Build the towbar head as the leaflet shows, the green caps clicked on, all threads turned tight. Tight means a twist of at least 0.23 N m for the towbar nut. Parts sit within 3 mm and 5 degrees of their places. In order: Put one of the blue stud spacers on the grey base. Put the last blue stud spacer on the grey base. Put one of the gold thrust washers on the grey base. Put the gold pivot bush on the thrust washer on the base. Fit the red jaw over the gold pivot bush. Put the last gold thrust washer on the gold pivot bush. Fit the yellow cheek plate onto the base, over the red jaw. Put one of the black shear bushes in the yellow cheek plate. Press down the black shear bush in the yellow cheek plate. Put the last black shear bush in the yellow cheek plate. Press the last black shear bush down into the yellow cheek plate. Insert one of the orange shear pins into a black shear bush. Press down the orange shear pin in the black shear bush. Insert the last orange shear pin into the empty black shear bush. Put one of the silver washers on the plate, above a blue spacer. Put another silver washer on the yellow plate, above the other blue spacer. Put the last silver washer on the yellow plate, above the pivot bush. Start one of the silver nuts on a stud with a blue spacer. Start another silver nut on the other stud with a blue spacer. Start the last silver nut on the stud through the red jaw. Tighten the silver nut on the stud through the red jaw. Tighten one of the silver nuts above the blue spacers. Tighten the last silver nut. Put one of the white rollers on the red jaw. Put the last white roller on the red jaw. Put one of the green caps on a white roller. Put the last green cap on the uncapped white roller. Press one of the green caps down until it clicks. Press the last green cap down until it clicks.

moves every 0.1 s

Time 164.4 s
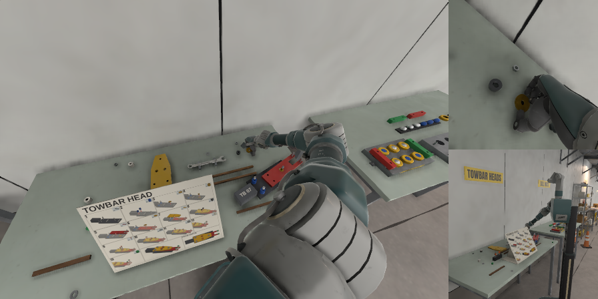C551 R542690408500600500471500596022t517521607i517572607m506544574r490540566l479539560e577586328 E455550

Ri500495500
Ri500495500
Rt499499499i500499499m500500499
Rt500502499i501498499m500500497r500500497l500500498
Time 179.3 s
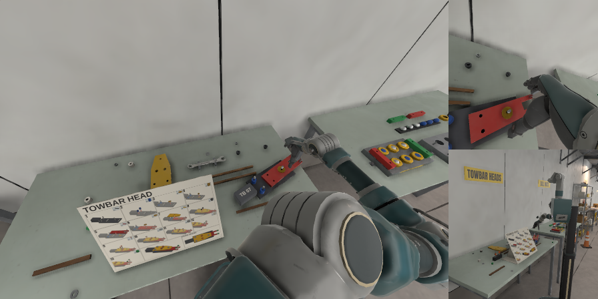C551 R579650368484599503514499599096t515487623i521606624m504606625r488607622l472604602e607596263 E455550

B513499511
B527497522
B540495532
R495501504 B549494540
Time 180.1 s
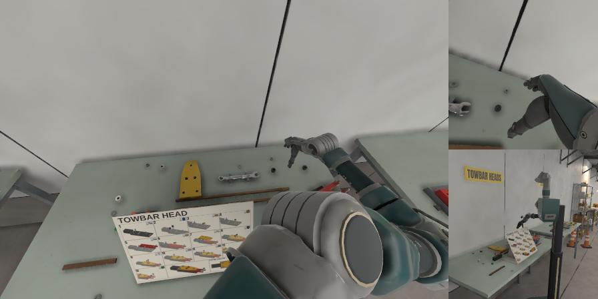C551 R579650368484599503514500599096t515488623i521606624m504606625r488607622l472604602e607596262 E455550

B532497527
B519498516
hold
hold
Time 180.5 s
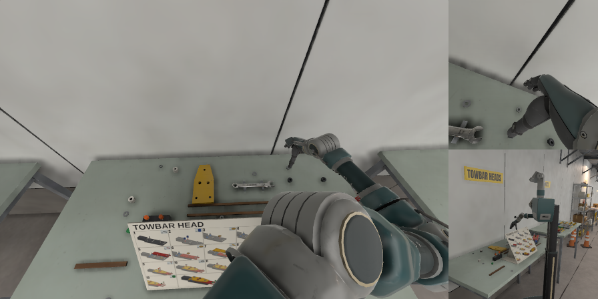C551 R580650367485599502514500599096t515488623i521606624m504606625r488607622l472604602e608595261 E455550

hold
hold
hold
hold
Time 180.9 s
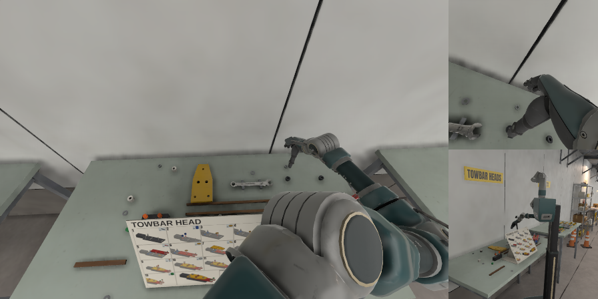C551 R579650368484599503514499599096t515488623i521606624m504606625r488607622l472604602e607596263 E455550

hold
hold
hold
R493486502500504499500t500504501i500491501m500496500r500495500l500497502e497506505
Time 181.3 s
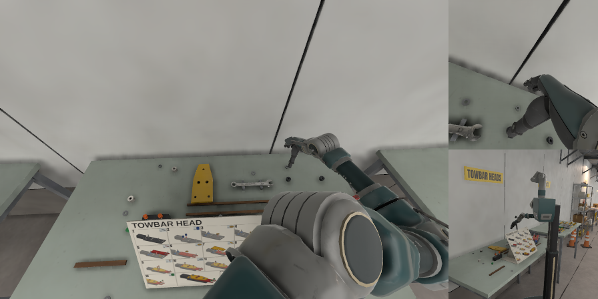C551 R579650368484599503514499599096t515488623i521606624m504606625r488607622l472604602e607596263 E455550

R484473507500509499500t500510501i500486501m500490500r500490500l501493504e491516511
R471469513500512499500t500512501i500485501m500488500r500489500l501491504e488519524
R461473518500514498500t500513500i500494500m500488500r500489500l501491504e488514539
R454479522499515498500t500505500i500495500m500495500r500490500l500492503e492501551
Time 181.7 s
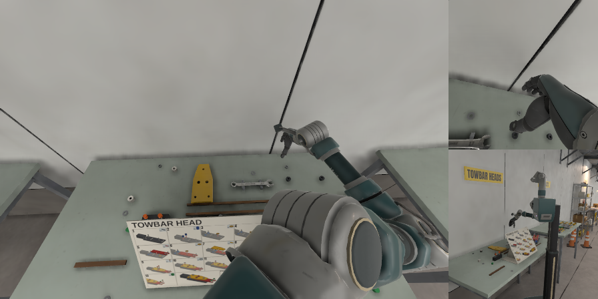C551 R569639373486599505529500596077t515500624i521591625m504594625r488595622l473595607e603602272 E455550

R451484524499515498500t500506500m500495500r500496500e491494558
R450488523500514498500i500499500m500499500r500496500e486493560
R450489521500515499500t500509500i500497500m500498500e480493560
R448489518499515499500t500501500i500499500r500498500e479480564
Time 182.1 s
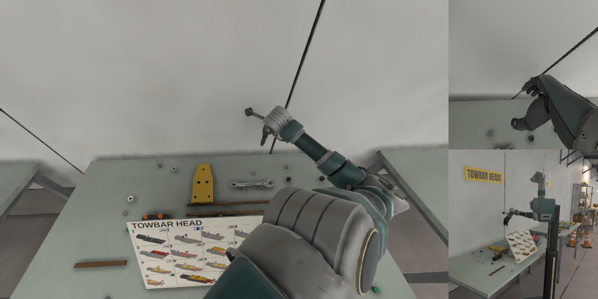C551 R549634383490599506549500587067t515507624i521588625m504590625r488588622l472590609e597600296 E455550

R448489514499514499500t500505500i500496500m500498500e482460566
R457491506500512499500t500498500i500501500m500498500e485453555
R467493499500509499500t500498500i500501500e484461541
R472494496499508500500e482476530
